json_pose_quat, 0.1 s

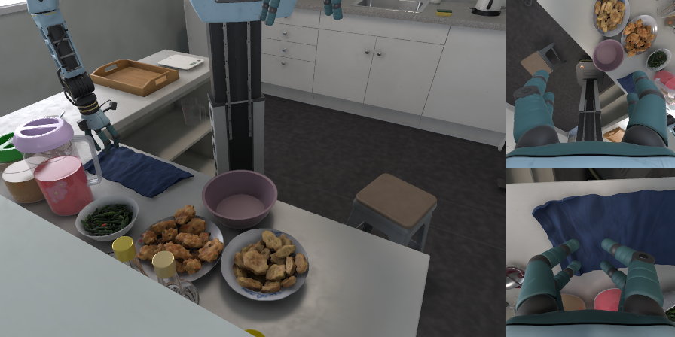R 75 -490 67, 0 11 -99, 73 68 7, 30, tips 18 -23 131, 19 23 131, -19 23 131, -19 -24 131. L 495 -5 535, 0 0 -100, 0 -100 0, 112, tips 19 66 131, 19 -66 131, -19 -66 131, -19 66 131. Camera 1120 -270 678, -77 21 -60, 27 96 -1
{"right": {"position": [0.075, -0.490, 0.067], "rotation": [0.021, -0.399, -0.915, -0.049], "gripper": 0.030, "thumb": [0.018, -0.023, 0.131], "index": [0.019, 0.023, 0.131], "middle": [-0.019, 0.023, 0.131], "ring": [-0.019, -0.024, 0.131]}, "left": {"position": [0.495, -0.005, 0.535], "rotation": [0.001, -1.000, 0.000, 0.001], "gripper": 0.112, "thumb": [0.019, 0.066, 0.131], "index": [0.019, -0.066, 0.131], "middle": [-0.019, -0.066, 0.131], "ring": [-0.019, 0.066, 0.131]}}

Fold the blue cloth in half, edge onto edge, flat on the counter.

{"right": {"position": [0.107, -0.455, 0.072], "rotation": [0.034, -0.413, -0.910, -0.020]}, "left": {"rotation": [0.001, -1.000, -0.001, 0.001]}}
